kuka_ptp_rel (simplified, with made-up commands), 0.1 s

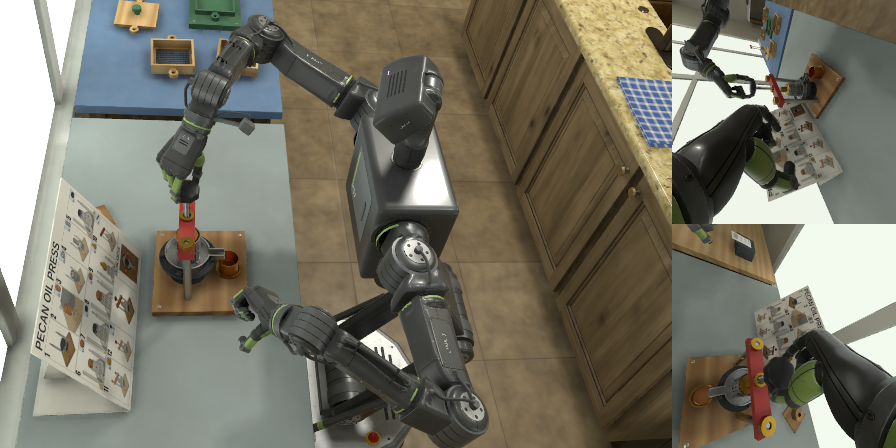R joints 109 30 -85 97 98 -67 17, 476 -2 311, 0 0 -100, 59 81 0, 31, tips 14 13 124, 15 74 125, 7 45 63, -10 43 56, -22 41 51. L joints 99 98 -75 125 122 -62 -76, 374 317 292, 63 -1 -78, 0 100 -1, 33, tips 15 -14 109, 16 -81 110, 6 -43 74, -10 -40 66, -21 -39 60. Torso joints 447. Base. Camera 441 1003 1447, -18 -62 -77, -98 11 15

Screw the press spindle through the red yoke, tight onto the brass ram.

R: PTP_REL {A1 -0.06, A2 0.00, A3 -0.03, A4 0.00, A5 -0.05, A6 0.05, A7 -0.02}
R: GRIP(29.4)
R: SET_thumb({thumb_x -1.1, thumb_y -7.6, thumb_z 0.5})
R: SET_index({index_x -1.0, index_y 7.6, index_z 1.0})
L: GRIP(33.4)
